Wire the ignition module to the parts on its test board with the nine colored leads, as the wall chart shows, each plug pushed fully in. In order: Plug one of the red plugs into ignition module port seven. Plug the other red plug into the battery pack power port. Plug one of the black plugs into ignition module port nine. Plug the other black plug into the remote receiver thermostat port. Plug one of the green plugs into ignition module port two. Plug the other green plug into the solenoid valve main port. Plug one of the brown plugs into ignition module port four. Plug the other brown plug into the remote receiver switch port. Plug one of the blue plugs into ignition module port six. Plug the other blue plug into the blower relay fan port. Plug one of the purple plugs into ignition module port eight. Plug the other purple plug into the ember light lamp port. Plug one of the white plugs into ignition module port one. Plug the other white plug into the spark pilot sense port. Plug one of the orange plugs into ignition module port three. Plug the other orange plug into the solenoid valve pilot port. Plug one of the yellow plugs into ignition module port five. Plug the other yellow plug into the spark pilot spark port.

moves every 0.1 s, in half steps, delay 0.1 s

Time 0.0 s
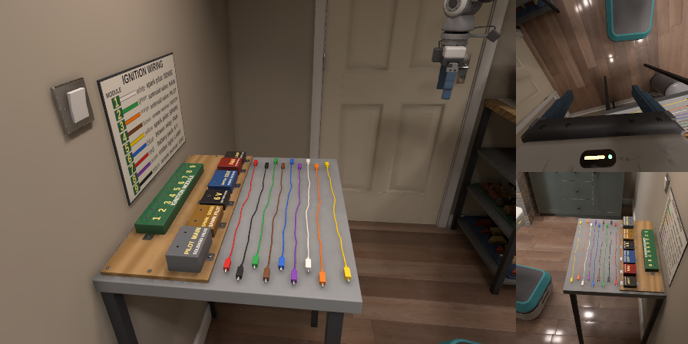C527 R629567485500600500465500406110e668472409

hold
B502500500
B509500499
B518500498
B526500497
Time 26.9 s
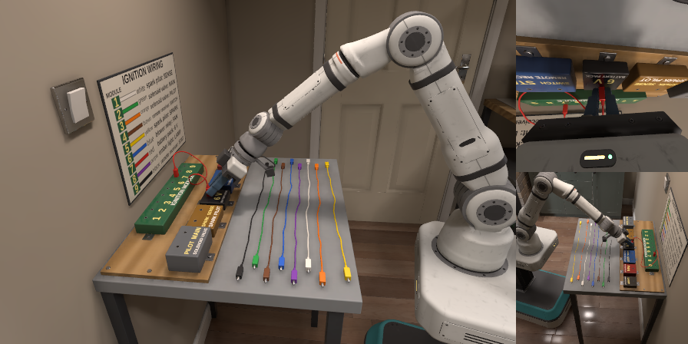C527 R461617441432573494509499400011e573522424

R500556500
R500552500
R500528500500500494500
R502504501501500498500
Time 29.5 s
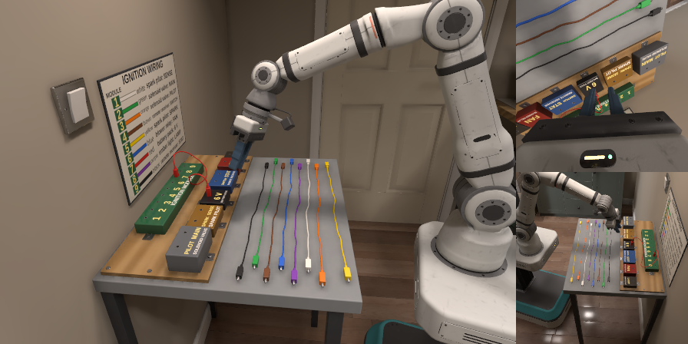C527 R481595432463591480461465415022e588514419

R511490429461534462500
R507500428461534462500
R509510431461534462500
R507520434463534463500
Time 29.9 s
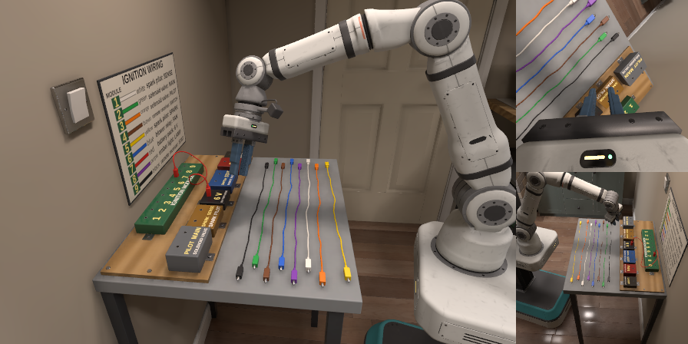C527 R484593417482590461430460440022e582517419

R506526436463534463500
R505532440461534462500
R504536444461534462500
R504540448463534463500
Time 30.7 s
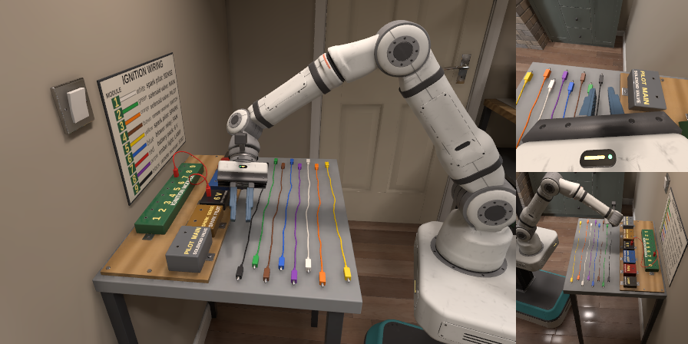C527 R485609392496562422400493500022e567526421

R501542464490508492500
R501532473497504497500
R502520484
R500510494
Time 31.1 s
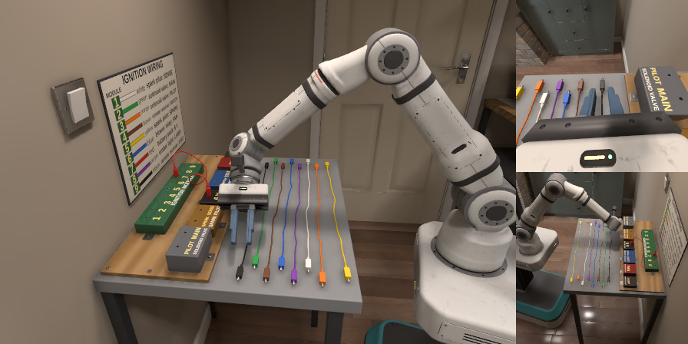C527 R485617385494557418400500507022e563529420

R499504497
hold
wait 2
R501502492
R500506483
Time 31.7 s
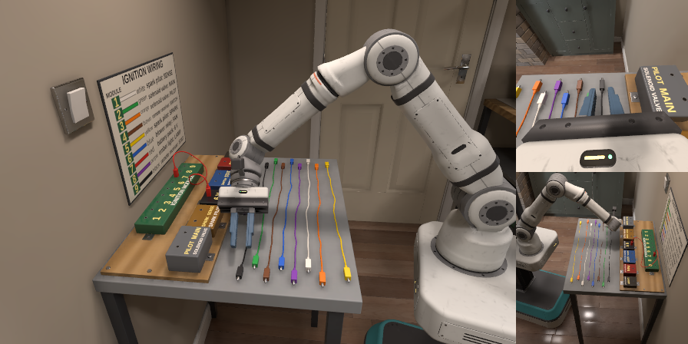C527 R485618385494557418400500507022e562529420

R498512471
R496516464
R496520464
R498522471
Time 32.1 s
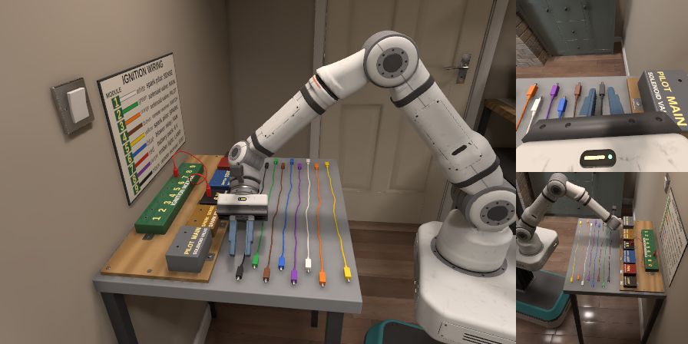C527 R485621379494557418400500507022e561530417

R499522485
R500522494
R499516497
R499510497
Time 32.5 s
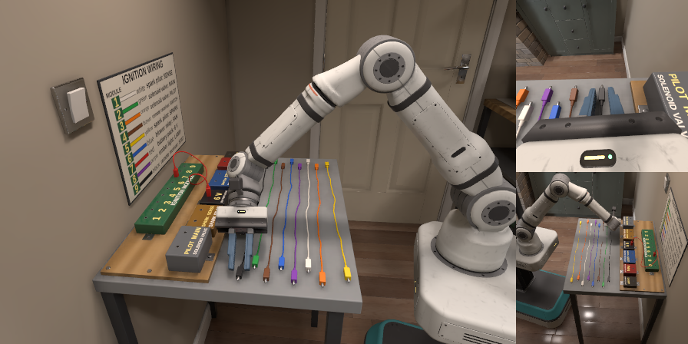C527 R485626375494557418400500507022e558532416

hold
hold
R500504500500500500478
hold
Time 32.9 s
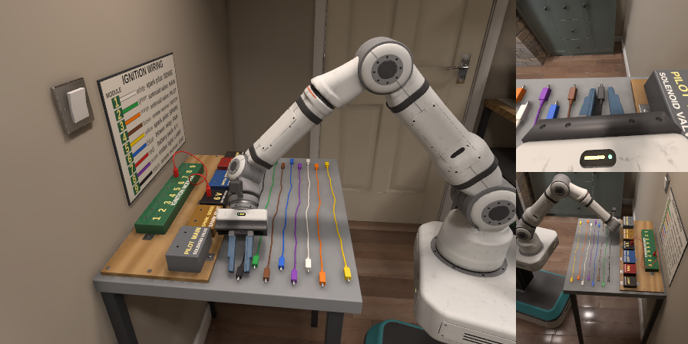C527 R484626375494557418400500507022e558533416

hold
hold
hold
hold
R497486501503500503500
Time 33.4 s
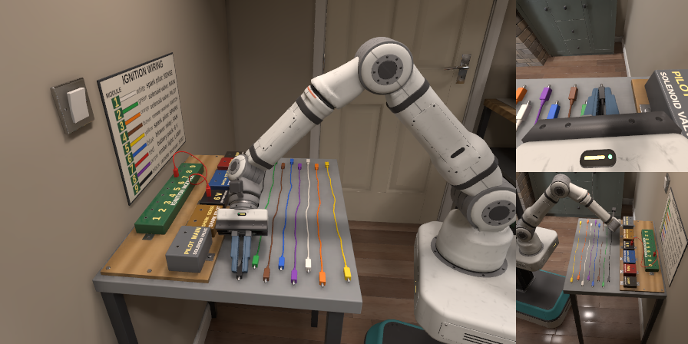C527 R485626375495557418400500507011e557533416

R498466506507498505500
R501432513512490509500
R501410522518482515500
R496402535527478520500
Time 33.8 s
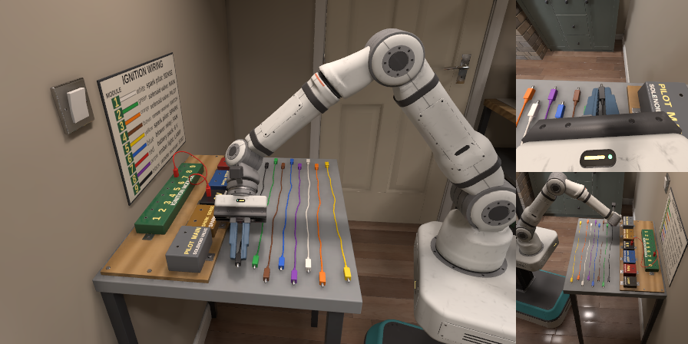C527 R484616377495562422400494501011e562529415

R488406549530474524500
R478420571531472524500
R467440588531472524500
R463460601531472526500
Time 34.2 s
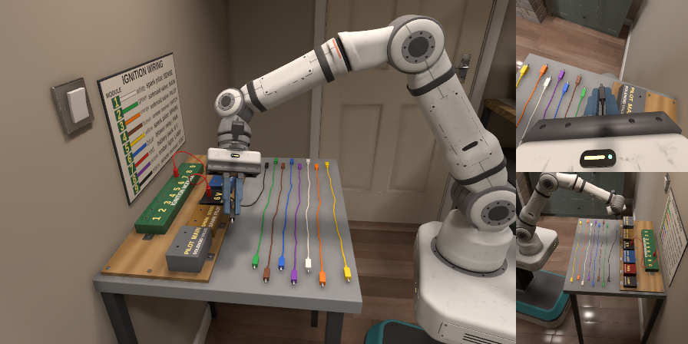C527 R481597390497577437405479479011e570523415

R457474610533472527500
R456482614533472527500
R453486615533470527500
R453490615535470528500
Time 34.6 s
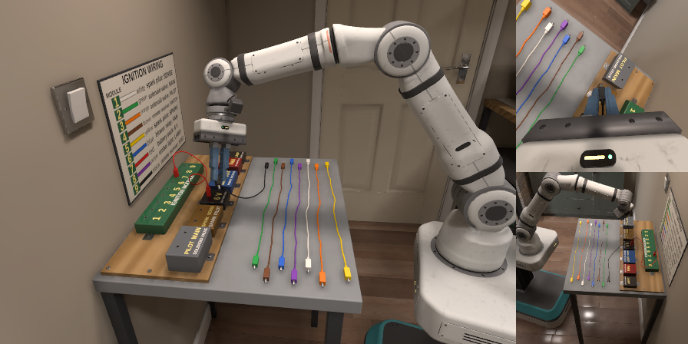C527 R471591414492589456418469453011e567526420

R453490615535472528500
R455488616535472528500
R453488617535472528500
R453488615533470527500
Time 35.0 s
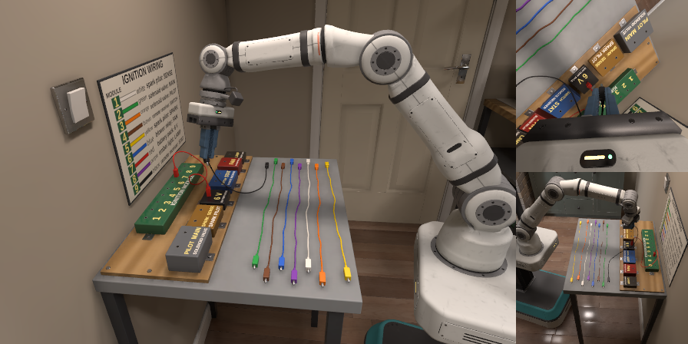C527 R461589439480595477437469428011e562530426

R453488615533470527500
R453488617534472530500
R451492614534472530500
R454506609533472527500
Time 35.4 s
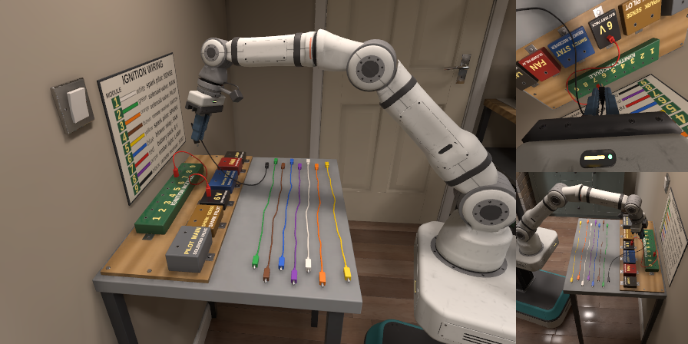C527 R451586465464593494461479410011e559535434

R458526597533472527500
R467554573530476524500
R476574547523480519500
R480584525514486514500
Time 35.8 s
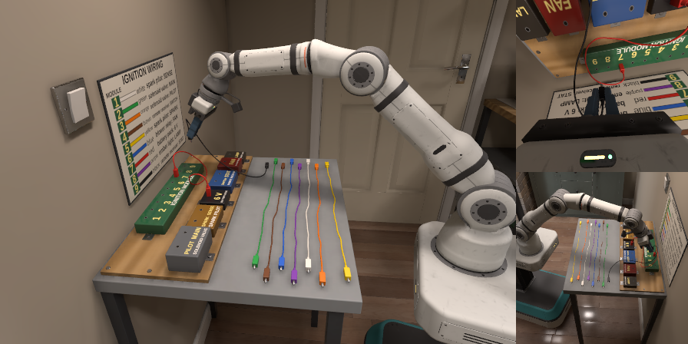C527 R443593483448585506482496402011e557540440

R483578511508494507500
R480558503503498503500
R474540501
R478526502
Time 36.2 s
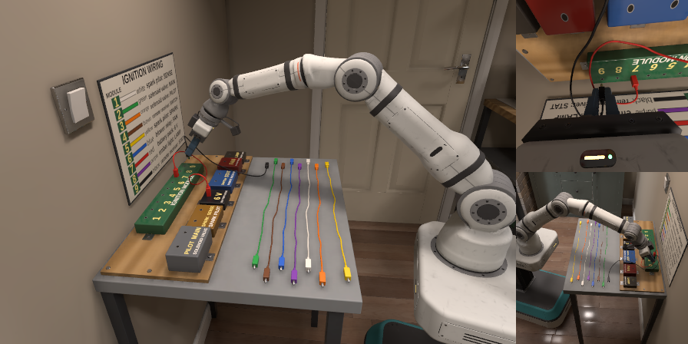C527 R438608486444582507487500401011e555543442

R485514501
R491504501
R496502500
hold
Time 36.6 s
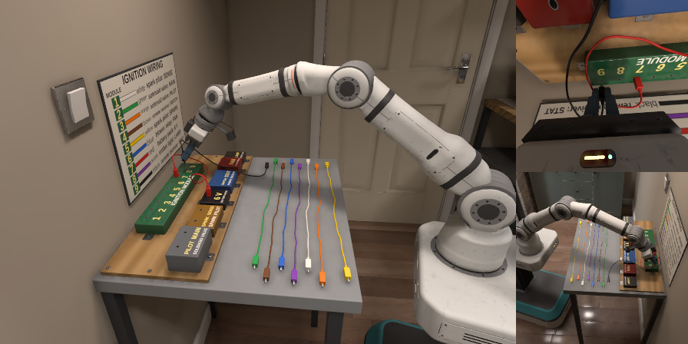C527 R435611486444582507487500401011e551548443

hold
hold
R500500500
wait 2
R500504500
R498508499
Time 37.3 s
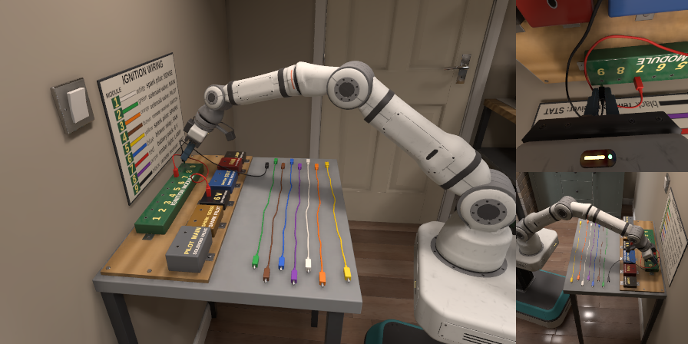C527 R435611486444582507487500401011e551548443

R499510497
R501508498
R502508501
R499510502
